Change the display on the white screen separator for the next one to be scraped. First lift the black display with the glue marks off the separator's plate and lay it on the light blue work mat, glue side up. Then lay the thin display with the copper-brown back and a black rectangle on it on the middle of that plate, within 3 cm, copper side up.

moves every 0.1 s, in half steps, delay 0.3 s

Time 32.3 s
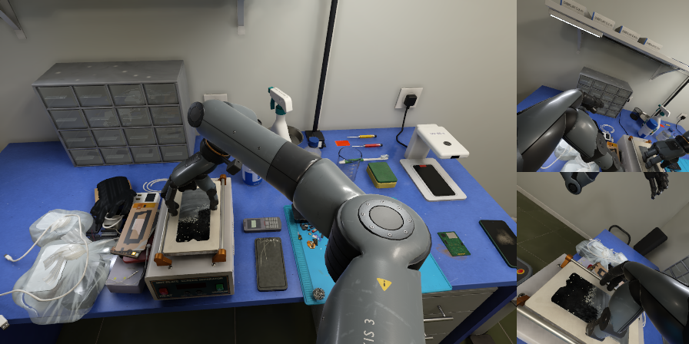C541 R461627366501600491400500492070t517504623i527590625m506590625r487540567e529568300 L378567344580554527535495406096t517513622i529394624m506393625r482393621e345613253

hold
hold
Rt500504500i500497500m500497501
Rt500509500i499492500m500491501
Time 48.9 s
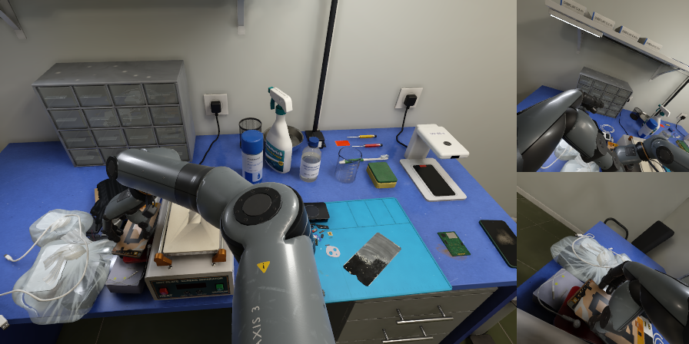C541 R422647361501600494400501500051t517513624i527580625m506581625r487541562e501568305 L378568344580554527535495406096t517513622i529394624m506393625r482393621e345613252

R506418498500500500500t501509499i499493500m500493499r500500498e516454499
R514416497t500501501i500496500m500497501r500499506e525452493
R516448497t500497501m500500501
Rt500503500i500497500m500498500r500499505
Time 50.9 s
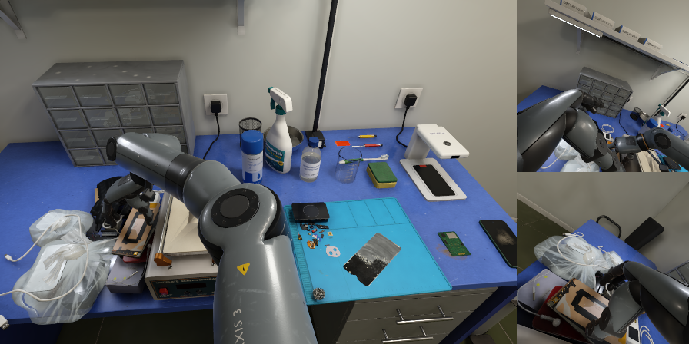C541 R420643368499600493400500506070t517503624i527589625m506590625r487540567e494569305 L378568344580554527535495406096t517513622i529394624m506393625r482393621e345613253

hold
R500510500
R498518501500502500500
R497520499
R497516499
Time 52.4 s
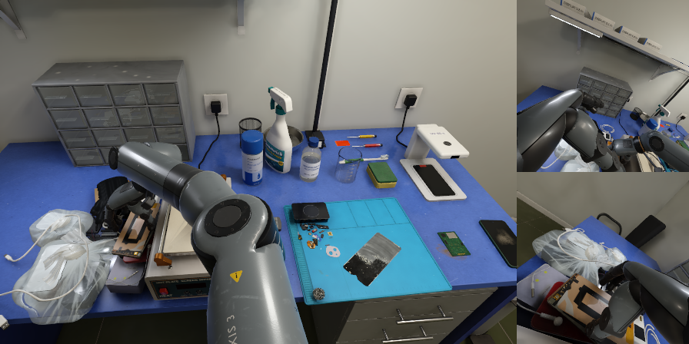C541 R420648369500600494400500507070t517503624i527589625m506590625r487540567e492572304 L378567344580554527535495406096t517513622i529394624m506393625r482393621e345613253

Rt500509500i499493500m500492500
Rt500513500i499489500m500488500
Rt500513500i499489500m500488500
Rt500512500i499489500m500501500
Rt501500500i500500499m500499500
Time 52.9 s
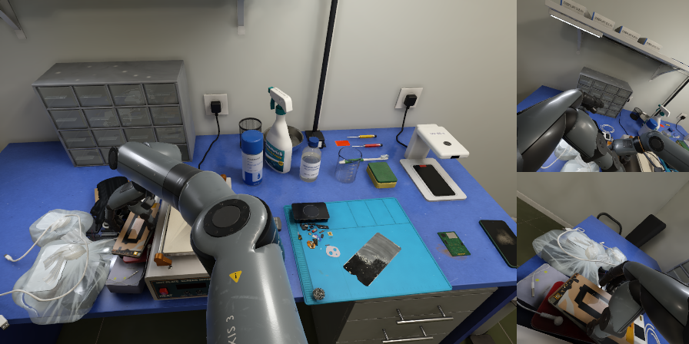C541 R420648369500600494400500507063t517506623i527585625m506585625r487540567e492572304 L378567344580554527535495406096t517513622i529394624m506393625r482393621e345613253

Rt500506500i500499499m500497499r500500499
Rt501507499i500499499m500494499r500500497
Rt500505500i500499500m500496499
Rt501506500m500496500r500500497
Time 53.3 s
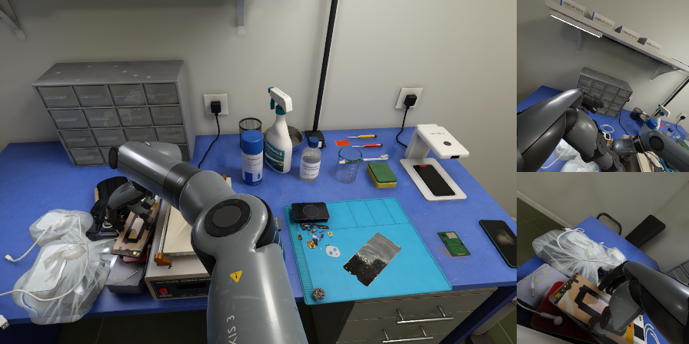C541 R420648369500600494400500507052t517511624i526577624m506582625r487540567e492572304 L378567344580554527535495406096t517513622i529394624m506393625r482393621e345613253

Rt501507500m500496500r500500497
Rt501509500i500499500m500496500
Rt501510499i500498500m500495499r500501497
R499504498
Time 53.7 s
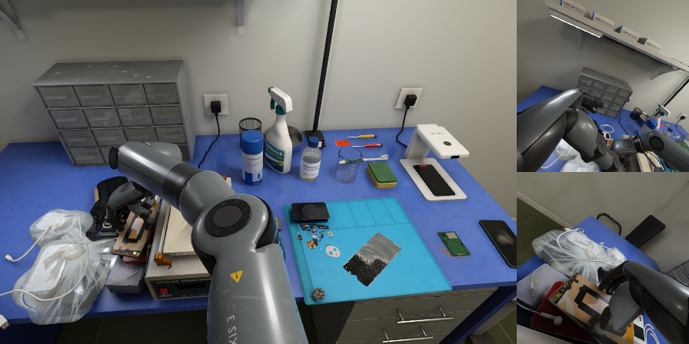C541 R420648369499600494400500507050t517511624i526576624m506580624r487541563e492572304 L378567344580554527535495406096t517513622i529394624m506393625r482393621e345613253

R499496498t501512499i500497500r500501498
R500486500
R500468500t501514499i500495500m500493499r500501498
R499454498
R499440498e512460504
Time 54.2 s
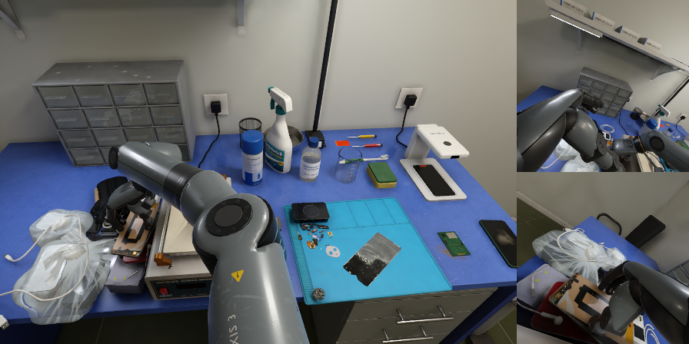C541 R420648368499600494400500507050t517512624i526577624m506580624r487542560e493572304 L378568344580554527535495406096t517513622i529394624m506393625r482393621e345613253

R502430499e515452499
R506420498t501514498m500492498r500500499
R516416497
R547432494500496500500
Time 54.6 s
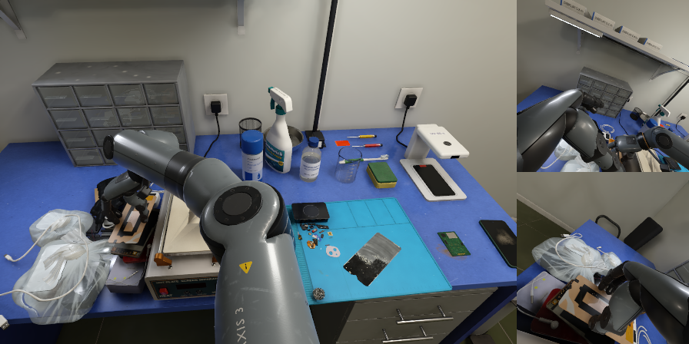C541 R420638369499600494400500507049t516513624i526577625m506580625r487542558e495566305 L378567344580554527535495406096t517513622i529394624m506393625r482393621e345613253

R577458490500490500500e568468495
R595480488498488501500e577480490
R599494487498490501500e578490488
R599502487497490499500e573498485
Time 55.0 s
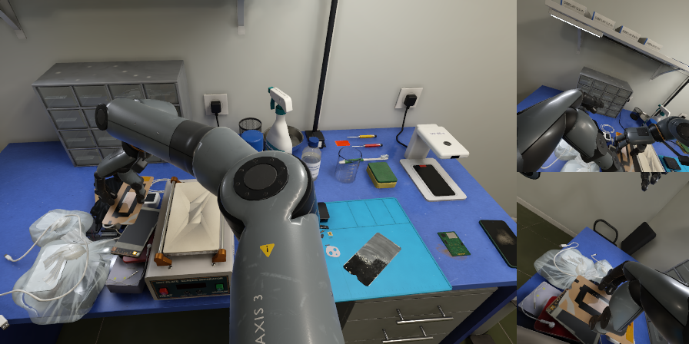C541 R424622368500600494400500506049t516513624i526577625m506580625r486542557e503556305 L377568344580554527535495406096t517513622i529394624m506393625r482393621e345613252

R593504487497490499500e562500485
R581512489497490499500e551504482
R567522491500492500500e538508489
R542534494500494500500
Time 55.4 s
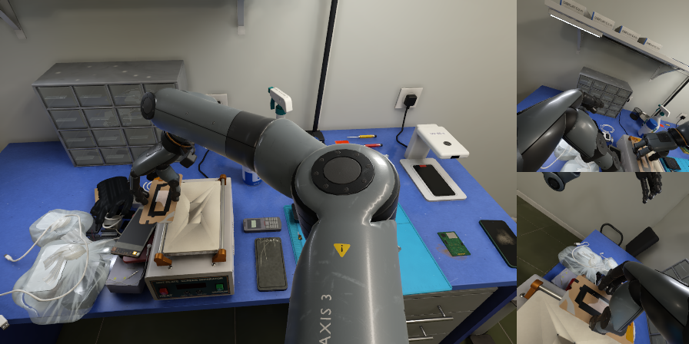C541 R445619366500600494400500498049t516513624i526577625m506580625r486542557e520553302 L378567344580554527535495406096t517513622i529394624m506393625r482393621e345613253

R523538498
R506534500
R500524500
R499512498
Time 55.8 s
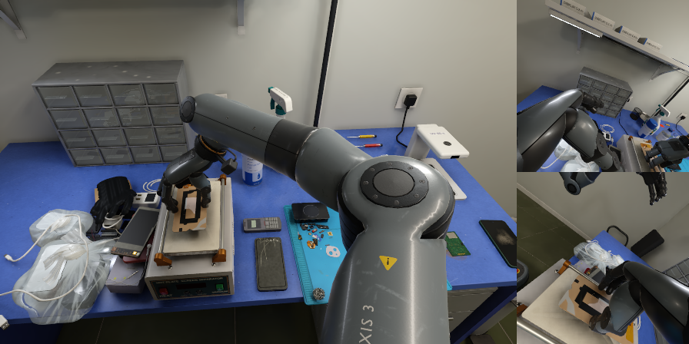C541 R459622364500600494400500493049t516513624i526577625m506580625r486542557e529555299 L378567344580554527535495406096t517513622i529394624m506393625r482393621e345613252

R502504499499500498500
hold
hold
R502502499t502514499i500495499
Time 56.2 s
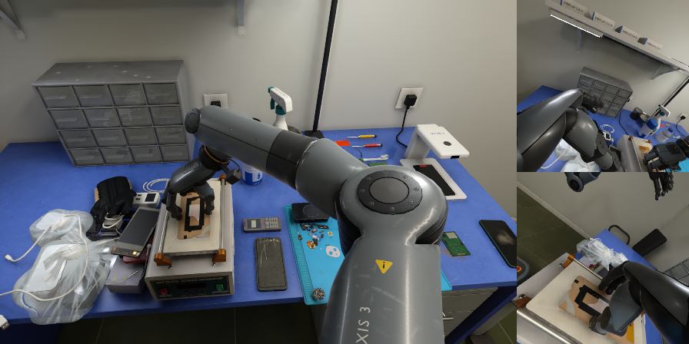C541 R460628364500600494400500492049t516512624i526577625m506580624r486542557e529557300 L377567344580554527535495406096t517513622i529394624m506393625r482393621e345613252

Rt502507500i500501500m500497500r500500502
Rt501496500i501510500m500507500r500499505
Rt501488500i502516500m500513500r500499505
Rt500485500i502517500m500514500r500498507
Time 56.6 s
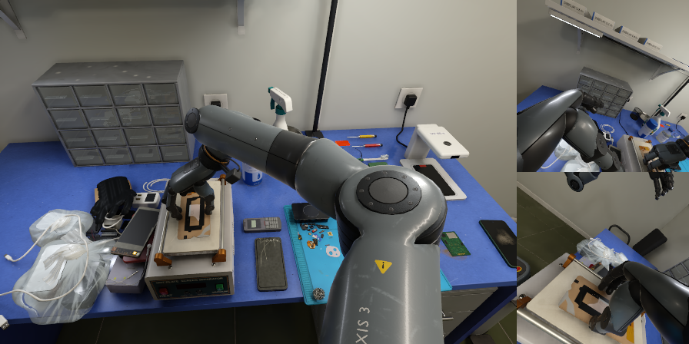C541 R460628364500600494400500492049t516513624i526577625m506580624r486542557e529557300 L378568344580554527535495406096t517513622i529394624m506393625r482393621e345613252

R499498498t500489500i501512499m500515500r500499505
R497488499500500500500i500504500m500512500r500499504
R500474500i500499500
R506454500506500500500i500498500m500499500
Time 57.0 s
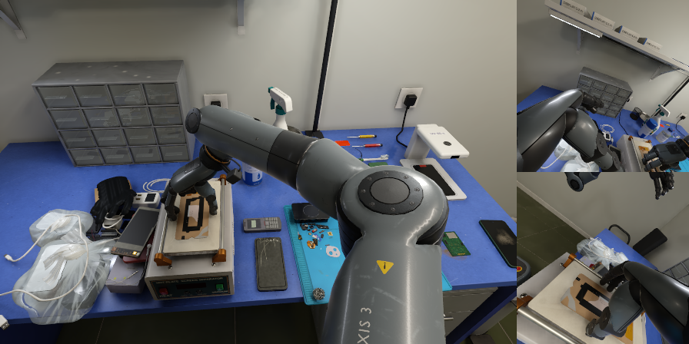C541 R461628364501600494400500492073t517501624i528593625m506589624r487541564e529557300 L378567344580554527535495406096t517513622i529394624m506393625r482393621e345613253

R515442499511502502500t500501500m500496500e529466481
R528438501521504505500e548460468
R538442499529506505500e561460457
R544452499534506505500e565466450
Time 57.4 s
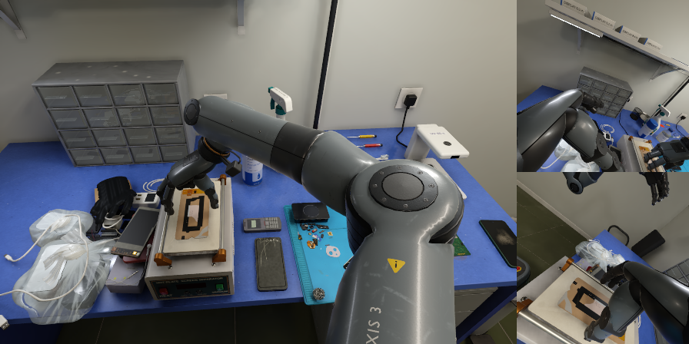C541 R461622364500600497400500492080t517499624i528594625m506598624r487540566e531555299 L377568344580554527535495406096t517513622i529394624m506393625r482393621e345613252

R547464501536506506500
R547472501536506506500
R547476501536506506500
R547478501536506506500
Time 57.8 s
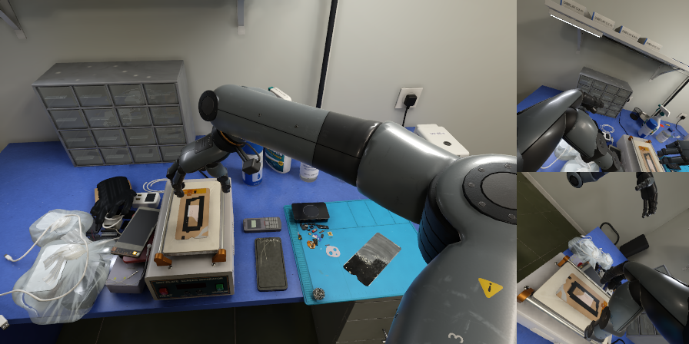C541 R469610365497598519400497496078t517500624i528594625m506595624r487540566e543546290 L378568344580554527535495406096t517513622i529394624m506393625r482393621e345613252

R547478501536506506500
R547480503535506505500
R546480503535506505500
R541482503534506505500
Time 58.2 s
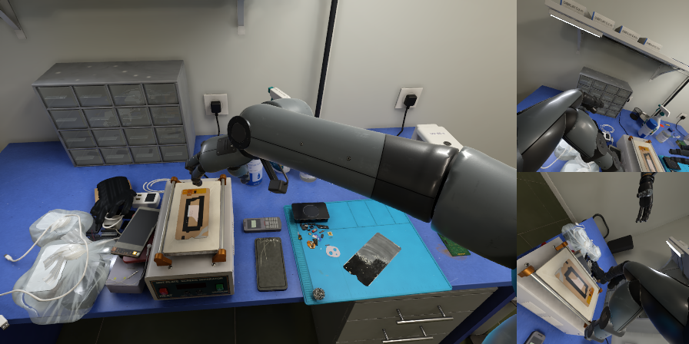C541 R480604366494589546400493500078t517500624i528594625m506595624r487540566e556544278 L378567344580554527535495406096t517513622i529394624m506393625r482393621e345613252

R536484500529504505500
R530488500522504503500
R522490501518504502500
R511494502
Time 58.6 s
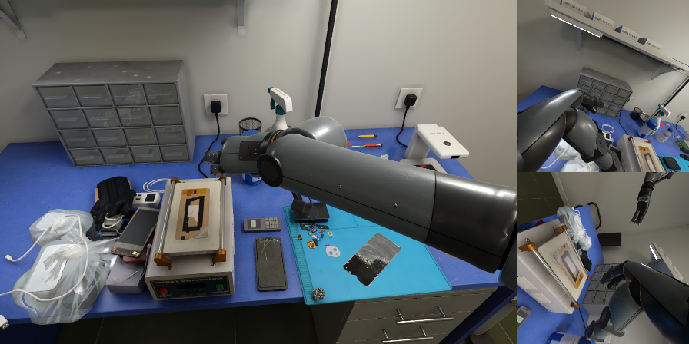C541 R488600367493576565401489502078t517500624i528594625m506595624r487540566e564544266 L378567344580554527535495406096t517513622i529394624m506393625r482393621e345613252

R503498501503500501500
hold
R500502500
hold
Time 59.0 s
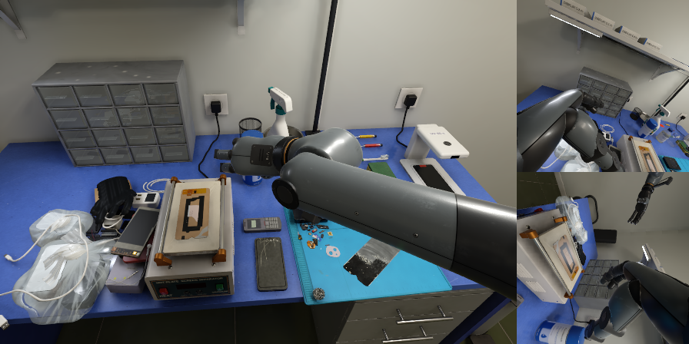C541 R493597368494566575401487503078t517500624i528594625m506595624r487540566e566545261 L378567344580554527535495406096t517513622i529394624m506393625r482393621e345613252

hold
hold
hold
hold
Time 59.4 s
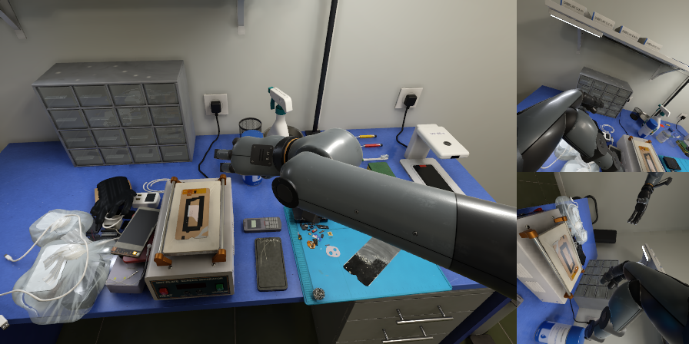C541 R493598368493566574401486503078t517500624i528594625m506595624r487540566e566545261 L378567344580554527535495406096t517513622i529394624m506393625r482393621e345613252

hold
hold
hold
hold
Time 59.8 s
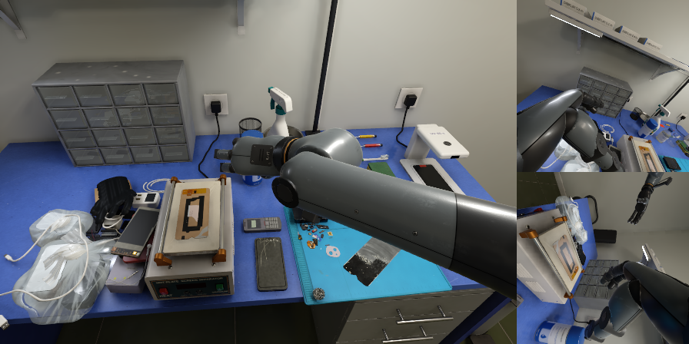C541 R493598368493566574401487503078t517500624i528594625m506595624r487540566e566545261 L378568344580554527535495406096t517513622i529394624m506393625r482393621e345613252

hold
hold
hold
hold
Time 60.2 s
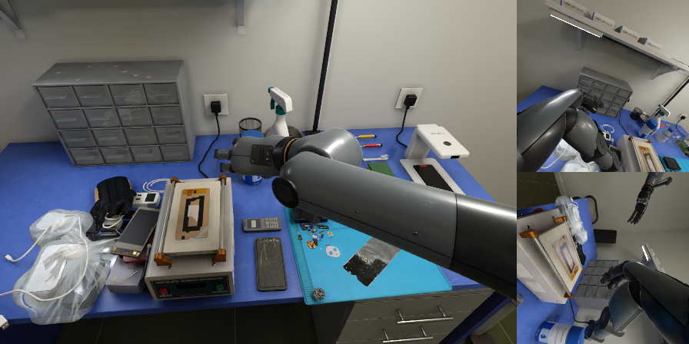C541 R493598368493566574401487503078t517500624i528594625m506595624r487540566e566545261 L378567344580554527535495406096t517513622i529394624m506393625r482393621e345613252

done
